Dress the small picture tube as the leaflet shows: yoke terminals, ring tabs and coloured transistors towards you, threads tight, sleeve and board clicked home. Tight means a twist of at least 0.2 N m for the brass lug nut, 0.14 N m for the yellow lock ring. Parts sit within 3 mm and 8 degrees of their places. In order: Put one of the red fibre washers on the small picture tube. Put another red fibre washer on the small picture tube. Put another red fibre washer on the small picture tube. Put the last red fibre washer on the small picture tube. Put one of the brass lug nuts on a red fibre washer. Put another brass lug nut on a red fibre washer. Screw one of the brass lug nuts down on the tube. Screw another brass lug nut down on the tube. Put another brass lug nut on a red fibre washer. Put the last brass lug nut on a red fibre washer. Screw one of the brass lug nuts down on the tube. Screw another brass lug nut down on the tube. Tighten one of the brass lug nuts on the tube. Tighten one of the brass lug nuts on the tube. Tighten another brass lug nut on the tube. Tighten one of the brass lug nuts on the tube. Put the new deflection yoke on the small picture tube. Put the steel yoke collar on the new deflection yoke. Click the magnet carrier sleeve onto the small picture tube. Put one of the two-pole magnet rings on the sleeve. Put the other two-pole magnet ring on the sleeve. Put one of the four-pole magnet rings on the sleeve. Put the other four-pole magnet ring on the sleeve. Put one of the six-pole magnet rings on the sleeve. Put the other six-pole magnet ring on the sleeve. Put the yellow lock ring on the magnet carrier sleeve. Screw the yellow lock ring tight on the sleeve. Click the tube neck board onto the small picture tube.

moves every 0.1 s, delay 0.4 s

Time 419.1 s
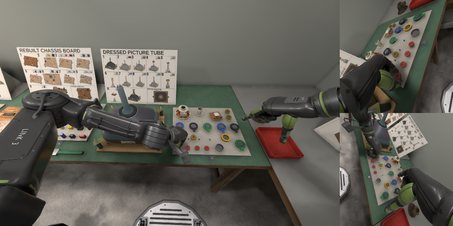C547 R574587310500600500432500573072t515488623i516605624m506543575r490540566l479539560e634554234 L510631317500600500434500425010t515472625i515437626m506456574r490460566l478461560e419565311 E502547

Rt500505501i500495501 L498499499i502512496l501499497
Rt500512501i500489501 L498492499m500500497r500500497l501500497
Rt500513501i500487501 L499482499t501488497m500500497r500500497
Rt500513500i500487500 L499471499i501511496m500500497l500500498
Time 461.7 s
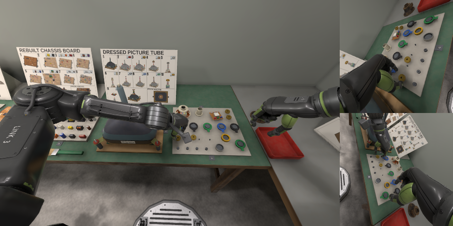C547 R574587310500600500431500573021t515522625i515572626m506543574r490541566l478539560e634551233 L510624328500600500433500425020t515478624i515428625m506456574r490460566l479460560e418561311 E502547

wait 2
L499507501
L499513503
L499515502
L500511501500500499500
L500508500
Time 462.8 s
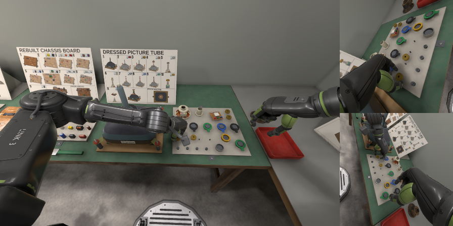C547 R574587310500600500431500573021t515522625i515572626m506543574r490541566l478539560e634552233 L510630329500600500434500425020t515478624i515428625m506456574r490460566l479460560e418565311 E502547

Lt500501500i501506500
Li500506500
Lt500497499i500503499
Lt501489498i501507498m500500499r500500499l500500499
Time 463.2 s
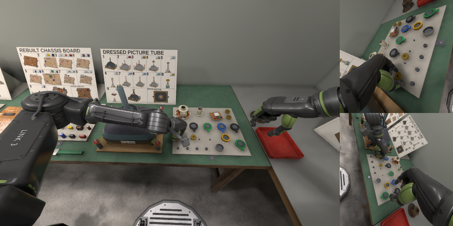C547 R574587310500600500431500573021t515522625i515572626m506543574r490541566l478539560e634552233 L510631329500600500434500425014t515474624i515433626m506457574r490460566l479460560e418566311 E502547

Lt502484496i502511496m500500497r500500497l500500497
Lt501483496i502513496
Li502514495m500500497r500500497
L499498499t501485496m500500497r500500497l501499498
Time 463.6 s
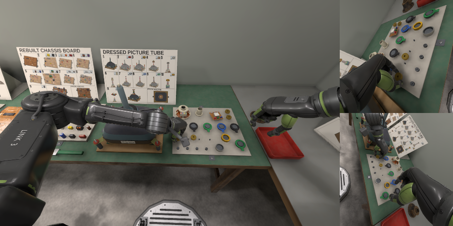C547 R574587310500600500431500573021t515522625i515572626m506543574r490541566l478539560e634551233 L510631329500600500434500425012t515474624i515437626m506456574r490460566l479460559e418566311 E502547

L499491499t502485496m500500497l501499498
L499481499m500500497r500500497l501499498e499486501
L498470499m500500497r500500497l500500498e497479501
L496463497e496475500
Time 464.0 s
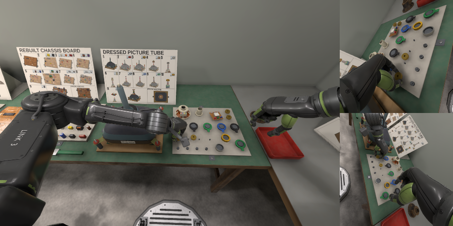C547 R574587310500600500431500573021t515522625i515572626m506543574r490541566l478539560e634551233 L510631329500600500434500425010t515472624i515438625m506456571r490460562l479460557e418566311 E502547

L489459490m500500497r500499497l500500498e490472496
L481457483e480473491
L470467475m500500497l500499498e470482485
L461480470499501500500e461489478
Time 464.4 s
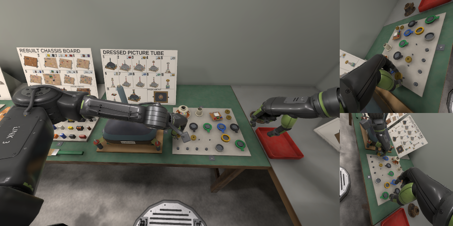C547 R574587310500600500431500573021t515522625i515572626m506543574r490541566l478539560e634551233 L510622329500600500434500425010t515472624i515438625m507456567r490460559l479459554e417561311 E502547

L455487473499505500500m500499498r499499499e452491469
L451493479499510501500
L448496488500514500500
L446499495500516500500
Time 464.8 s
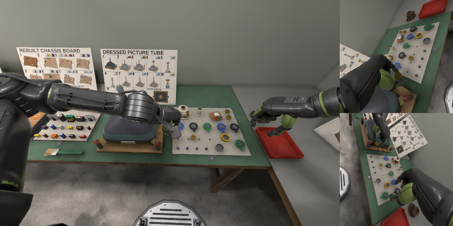C547 R574587310500600500431500573021t515522625i515572626m506543574r490541566l478539560e634551233 L498606319501600500433501426010t515472624i515438625m507456564r490459557l478459551e404550304 E502547

L444500499
R500500500 L444499501
R501502506 L444499501499497500500
R502505515500498500500 L444500502499494500500
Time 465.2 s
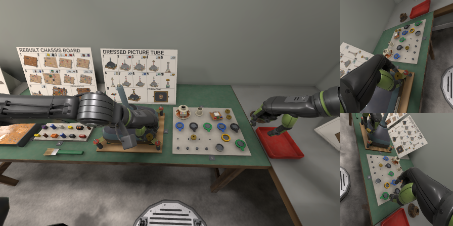C547 R574586310500600500431500573021t515522625i515572626m506543574r490541566l478539560e634552234 L479604313500600500422500437011t515472624i515438625m507455563r490458556l478458551e387549290 E502547

R503509524500497500500 L444500502500492501500
R504512531500496500500 L445500504500492501500
R504515538500494500500 L446500508499492500500
R504518544500493499500 L449500515499492500500
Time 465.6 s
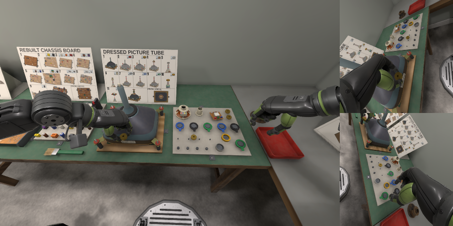C547 R575587312500600500431500573021t515522625i515572626m506543574r490541566l478539560e635554235 L455604314501600500421501438011t515472624i515438625m507455563r490458556l478458551e371553264 E502547

R505519547500493499500 L459500529500493501500
R505519548500493499500 L471500542500495501500
R506520548501493500500 L486500550
R506521547501493500500e487507519 L498500554e509491547
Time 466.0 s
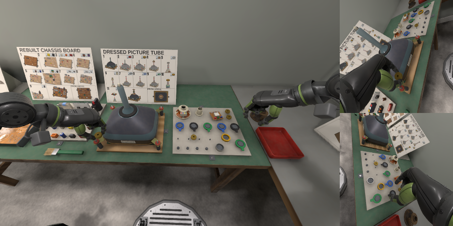C547 R576593326500600500426500567021t515522625i515572626m506543574r490541566l478539560e631573251 L431604316501600500429500429011t515472624i515438625m507455563r490458556l478458551e367556243 E502547

R506522546501493500500e475506535 L505499555
R506523544501494499500 L507497554
R504527538 L508500550
R505527532 L507500545
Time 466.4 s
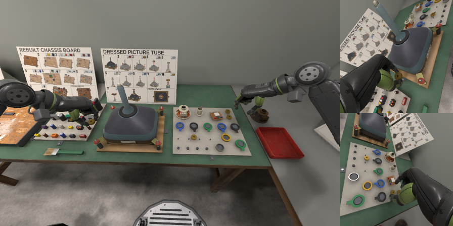C547 R578602347500600500419500559021t515522625i515572626m506543574r490541566l478539560e622583269 L421605334501600499433500425011t515472624i515438625m507455563r490458556l478458551e368556249 E502547

R504524523501500500500 L506501535
R503520515 L505503527
R503515509 L504505517
R502510504 L502505509
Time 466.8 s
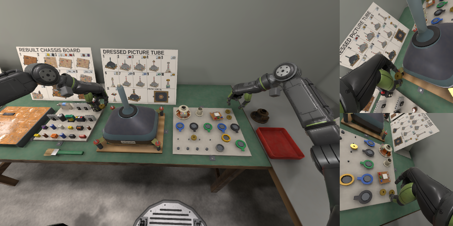C548 R580614364500600499415501553021t515522625i515572626m506543574r490541566l478539560e611585282 L423605357500600499433499425011t515472624i515438625m507455563r490458556l478458551e374551270 E502547

R501506501 L501504504
R501503500 L501502501501500500500
hold
L500499499
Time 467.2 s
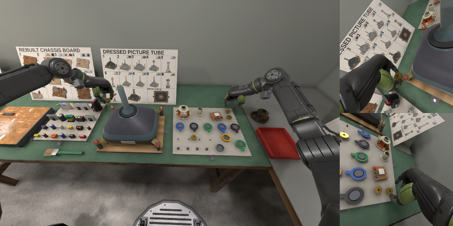C548 R581622371500600500415501552021t515522625i515572626m506543574r490541566l478539560e605586288 L425607368500600499433499425011t515472624i515438625m507455563r490458556l478458551e381552281 E502547

hold
hold
hold
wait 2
R501499498 L502499498
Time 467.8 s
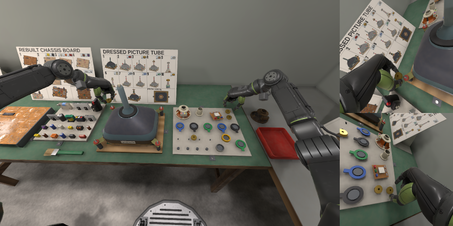C548 R582624371501600500415500553021t515522625i515572626m506543574r490541566l478539560e604586288 L425609369500600500433500425011t515472624i515438625m507455563r490458556l478458551e381553282 E502547

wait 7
L501501498
L502502498
L502503498500500501500
L502503497
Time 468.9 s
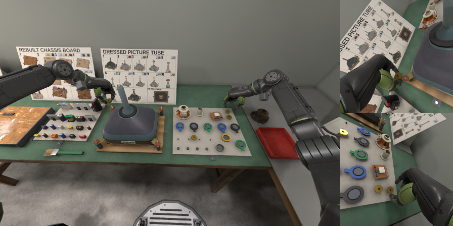C548 R582624371501600500415500553021t515522625i515572626m506543574r490541566l478539560e604586288 L425609368500600500433500425011t515472624i515438625m507455563r490458556l478458551e381553282 E502547

L501503497
L500504497
L500504498
L500504499
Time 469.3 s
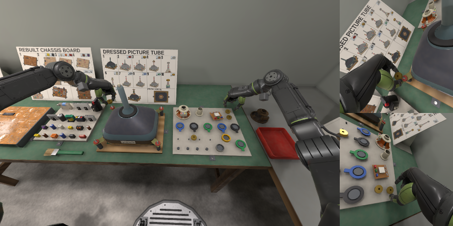C548 R582624371501600500415500553021t515522625i515572626m506543574r490541566l478539560e604586288 L426610368499600500433499425011t515472624i515438625m507455563r490458556l478458551e381553282 E502547

L500503501
L501503501
L501502501
L500502500
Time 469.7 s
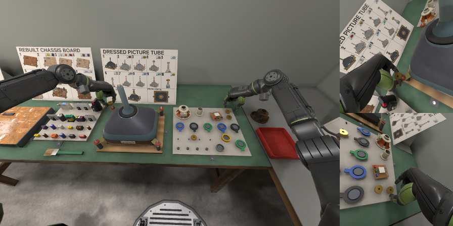C548 R582624371501600500415500553021t515522625i515572626m506543574r490541566l478539560e604586288 L426613367499600500433499425011t515472624i515438625m507455563r490458556l478458551e381554282 E502547

L500503500
L500504499
L501504499
L500504499
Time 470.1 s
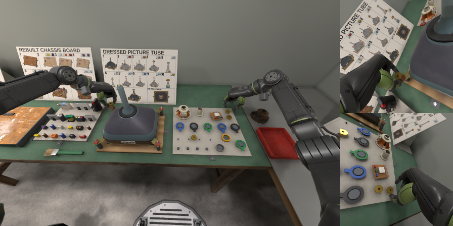C548 R582624371501600500415500553021t515522625i515572626m506543574r490541566l478539560e604586288 L426614368499600500433499425011t515472624i515438625m507455563r490458556l478458551e381555282 E502547

L500503499
L500502499
L500503499
L500499499
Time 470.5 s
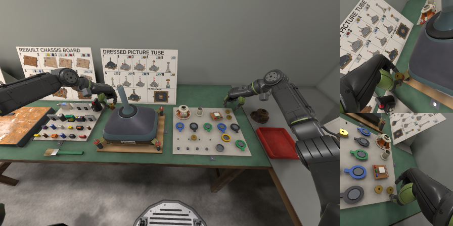C547 R582624371501600500415500553021t515522625i515572626m506543574r490541566l478539560e604586288 L426616368499600500433499425011t515472624i515438625m507455563r490458556l478458551e382555283 E502547

hold
hold
hold
hold
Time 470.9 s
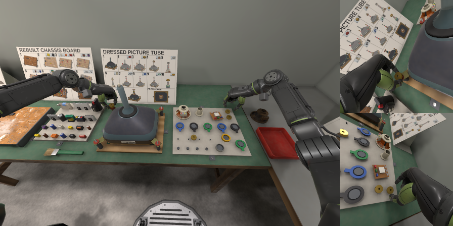C547 R582624371501600500415500553021t515522625i515572626m506543574r490541566l478539560e604586288 L426617368499600500433500425011t515472624i515438625m507455563r490458556l478458551e381556283 E502547

hold
R499506500
R498514501
R498515500
R499512500
R500507499
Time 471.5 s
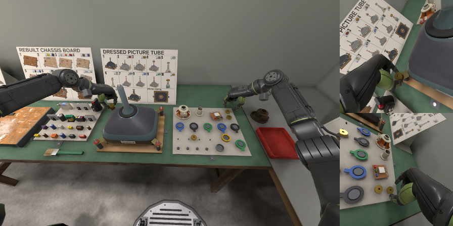C547 R582624371501600500415500553021t515522625i515572626m506543574r490541566l478539560e604586288 L426617368499600500433499425011t515472624i515438625m507455563r490458556l478458551e381556283 E502547

R500504499t500506500i500494500
R500501499
R499501499t500506500i500493500
Rt500506500i500493500
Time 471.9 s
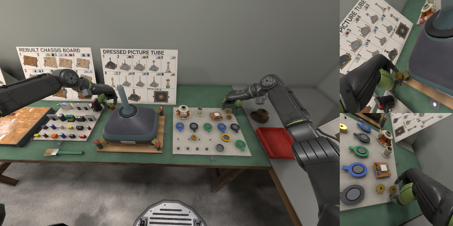C547 R581630372501600500415500553021t515522625i515572626m506543574r490541566l478539560e603589288 L426617368499600500433499425011t515472624i515438625m507455563r490458556l478458551e381556283 E502547

Rt500503500i500493500
Rt500503499i500495499
Rt501509497i501491497m500500498r500500498l501500498
Rt501515496i502486495m500500497r500500497
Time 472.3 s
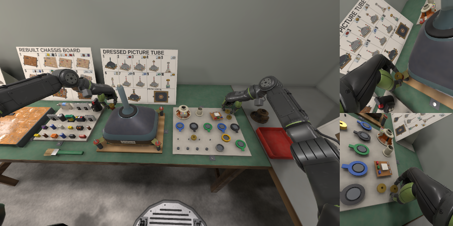C547 R581631372501600500415500553013t515527625i515566626m506543574r490541566l478539560e603589288 L426617368499600500433499425011t515472624i515438625m507455563r490458556l478458551e381556283 E502547

Rt501516495i502486495m500500497l501500497
Rt501517495i502485495m500500497r500500497
Rm500500497r500500497l501500498
R501497499t501515496m500500497l500500498
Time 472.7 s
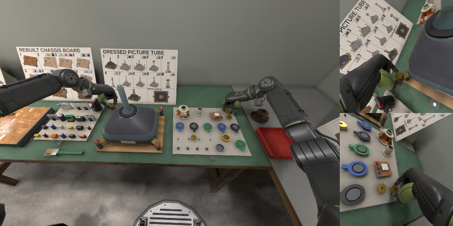C547 R581631372501600500415500553011t515527625i515564626m506543574r490541566l478539559e603589288 L426617368499600500433499425011t515472624i515438625m507455563r490458556l478458551e382556283 E502547

R501490499500498500500m500500497r500500497l500500498
R500482499500496501500
R498473499500494500500m500500497r499500497l500501498
R496466499500493500500
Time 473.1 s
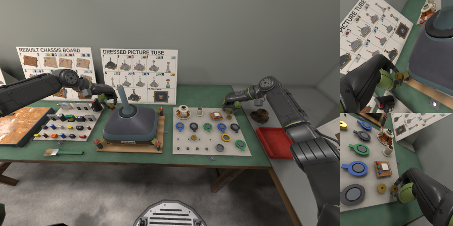C547 R581632371501600500415500553010t515529624i515563626m506544570r491540562l479539556e603589288 L426617368499600500433499425011t515472624i515438625m507455563r490458556l478458551e381556283 E502547

R486461499500491500500m500500497r500501498l500501498
R475461498500491500500
R462471497500494500500 L500499500
R454483497m500501498r499501499l500501499
